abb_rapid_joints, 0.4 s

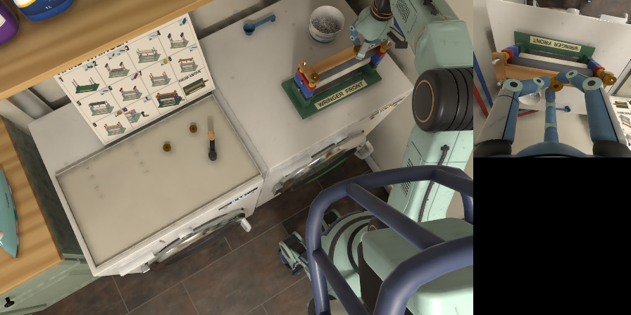R joints 30 21 85 4 67 -98, 454 -255 247, 0 0 -100, 38 92 0, 16, tips 0 -11 143, 18 7 145, -17 6 145. Torso joints 287. Base. Camera 125 349 1125, 25 -15 -96, -51 -86 0
MoveAbsJ [29.7,21.2,85.4,3.8,67.0,-98.5], vmax, fine, tool0;
g_MoveTo 16.0;
Set_thumb [0.0,-11.5,142.9];
Set_index [17.8,6.7,145.2];
Set_middle [-16.6,5.6,145.1];
Set_torso [286.5];
Set_base [0.0,0.0,0.0];

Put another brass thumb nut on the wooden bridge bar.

MoveAbsJ [37.2,29.3,74.3,4.5,70.3,-133.3], vmax, fine, tool0;
g_MoveTo 1.1;
Set_thumb [0.0,-8.8,141.7];
Set_index [0.3,4.2,137.3];
Set_middle [1.4,3.6,137.1];
Set_base [-0.2,0.0,0.0];
